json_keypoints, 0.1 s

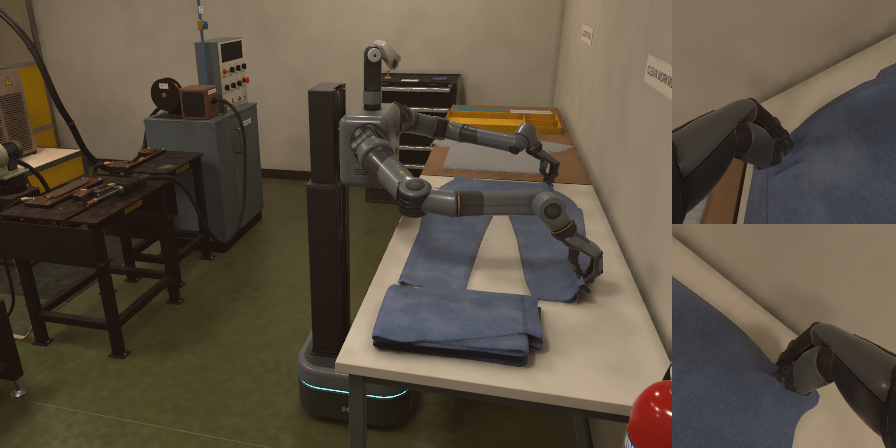R 711 -457 870, 0 1 -100, 100 -1 0, 0, tips 17 46 121, 24 58 125, 6 57 124, -13 53 121. L 692 392 868, 1 0 -100, -95 -32 -1, 0, tips 15 -52 119, 24 -54 124, 6 -54 124, -13 -50 121. Base. Camera 424 -1953 1590, -24 90 -37, 97 25 -2
{"right": {"points": [711.0, -457.7, 989.8, 701.4, -456.9, 869.8, 721.4, -457.1, 869.8], "thumb": [17.1, 45.6, 121.1], "index": [24.5, 57.7, 124.8], "middle": [5.6, 57.0, 123.8], "ring": [-13.1, 52.8, 121.4]}, "left": {"points": [691.0, 391.5, 987.8, 682.6, 388.4, 867.8, 701.5, 394.9, 867.9], "thumb": [15.2, -51.6, 118.9], "index": [24.1, -53.9, 124.0], "middle": [5.6, -54.4, 123.5], "ring": [-12.8, -50.2, 120.9]}, "base": [0.0, 0.0, 0.000]}

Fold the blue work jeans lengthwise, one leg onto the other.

{"right": {"points": [709.5, -458.3, 1001.4, 699.8, -457.5, 881.4, 719.8, -457.7, 881.4], "thumb": [21.2, 70.9, 107.3], "index": [22.5, 38.2, 116.3], "middle": [5.6, 48.6, 119.7], "ring": [-13.1, 51.8, 121.4]}, "left": {"points": [690.1, 391.8, 999.2, 681.5, 388.8, 879.1, 700.5, 395.2, 879.3], "thumb": [20.7, -70.9, 107.6], "index": [22.2, -36.2, 115.3], "middle": [5.6, -47.2, 119.6], "ring": [-12.9, -51.4, 120.8]}}
